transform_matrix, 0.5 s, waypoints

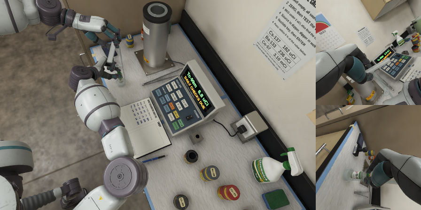R 664 469 105, 71 -13 -69, 25 97 8, 4, tips 22 41 153, 24 75 155, 9 56 79. L 668 471 307, 47 -22 -85, -76 40 -52, 20, tips 21 -36 153, 30 -76 155, 6 -77 154. Camera 571 -130 921, 23 38 -90, 91 -41 6
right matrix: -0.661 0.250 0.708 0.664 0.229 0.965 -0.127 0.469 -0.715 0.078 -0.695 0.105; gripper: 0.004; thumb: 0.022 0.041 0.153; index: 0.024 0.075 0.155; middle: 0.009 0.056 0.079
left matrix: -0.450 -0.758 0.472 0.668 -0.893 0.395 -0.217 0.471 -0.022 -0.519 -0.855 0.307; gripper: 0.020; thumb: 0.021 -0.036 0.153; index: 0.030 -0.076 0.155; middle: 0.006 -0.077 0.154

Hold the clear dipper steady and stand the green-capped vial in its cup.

right matrix: -0.661 0.250 0.707 0.664 0.229 0.965 -0.126 0.469 -0.714 0.079 -0.696 0.083; gripper: 0.000; thumb: 0.023 0.056 0.149; index: 0.026 0.061 0.150
left matrix: -0.450 -0.759 0.470 0.668 -0.893 0.396 -0.217 0.471 -0.021 -0.517 -0.856 0.306; gripper: 0.006; thumb: 0.022 -0.042 0.152; index: 0.030 -0.070 0.153; middle: 0.006 -0.076 0.154
